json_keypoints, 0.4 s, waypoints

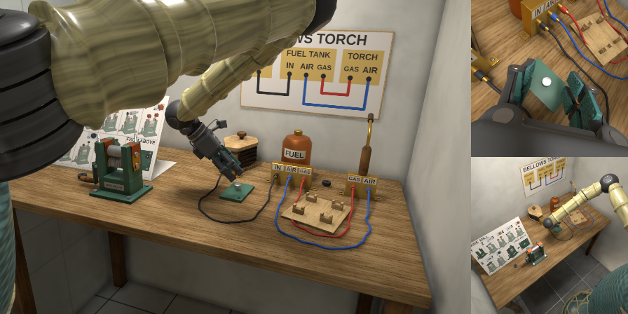R 779 -262 84, 25 -63 -74, -93 -38 0, 56. Base. Camera -168 -507 474, 91 23 -34, 25 -97 3
{"arm": {"points": [748.3, -186.9, 171.9, 813.8, -248.0, 83.5, 743.4, -276.6, 83.7]}, "base": [0.0, 0.0, 0.000]}

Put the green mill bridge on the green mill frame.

{"arm": {"points": [755.4, -206.9, 131.5, 821.5, -268.5, 43.8, 751.2, -297.1, 43.7]}}
